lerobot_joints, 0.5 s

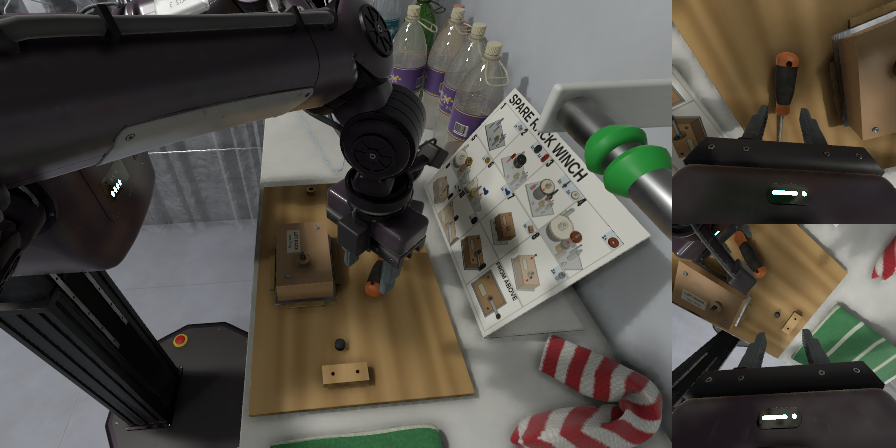R joints 140 30 -130 104 -69 38 -64, 480 -171 234, 0 1 -100, 64 -77 0, 52. L joints 112 -2 -130 74 -56 32 -126, 544 -7 77, 0 0 -100, -91 42 0, 46. Torso joints 722. Base. Camera 411 -460 626, 6 69 -72, 100 -9 0
{"right_j1.pos": 140.4, "right_j2.pos": 30.1, "right_j3.pos": -130.3, "right_j4.pos": 104.1, "right_j5.pos": -68.9, "right_j6.pos": 37.9, "right_j7.pos": -63.7, "right_grip.pos": 47, "left_j1.pos": 112.4, "left_j2.pos": -2.3, "left_j3.pos": -129.5, "left_j4.pos": 73.8, "left_j5.pos": -56.1, "left_j6.pos": 31.9, "left_j7.pos": -126.4, "left_grip.pos": 42, "t1.pos": 722.4, "forward.pos": 0.0, "left.pos": 0.0, "turn_left.pos": 0.0}

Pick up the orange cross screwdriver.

{"right_j1.pos": 140.6, "right_j2.pos": 30.0, "right_j3.pos": -130.2, "right_j4.pos": 104.1, "right_j5.pos": -69.1, "right_j6.pos": 38.0, "right_j7.pos": -63.6, "right_grip.pos": 47, "left_j1.pos": 105.3, "left_j2.pos": -2.3, "left_j3.pos": -129.2, "left_j4.pos": 70.6, "left_j5.pos": -55.9, "left_j6.pos": 26.7, "left_j7.pos": -128.7, "left_grip.pos": 42, "t1.pos": 721.6, "forward.pos": 0.0, "left.pos": 0.0, "turn_left.pos": 0.0}
